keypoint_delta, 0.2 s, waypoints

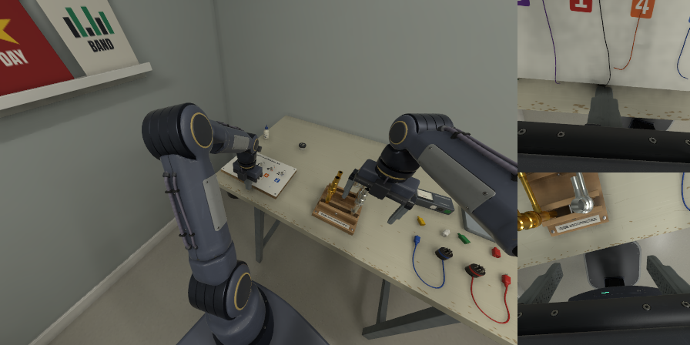R 293 401 289, 0 100 0, 73 0 -68, 110. L -44 576 513, 0 100 0, 83 0 -56, 0. Camera 1455, 0 69 72, 100 0 0

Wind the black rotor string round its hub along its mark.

R500500499500499501500500501 L506485513503499499495499504
